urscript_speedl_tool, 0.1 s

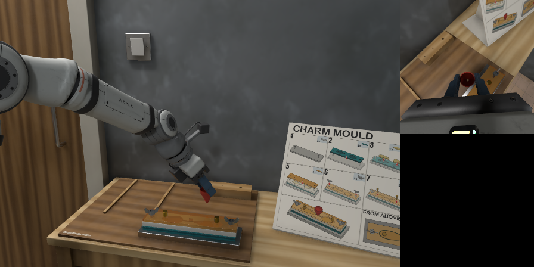R 15 376 789, 50 82 29, 51 0 -86, 35. Base. Camera 498, 0 28 96, 100 0 0

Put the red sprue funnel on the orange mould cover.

speedl(in_tool([-0.069, 0.038, -0.020, 0.00, 0.00, 0.00]), a=5)
rq_move(195)
set_base([0.000, 0.000, 0.00])
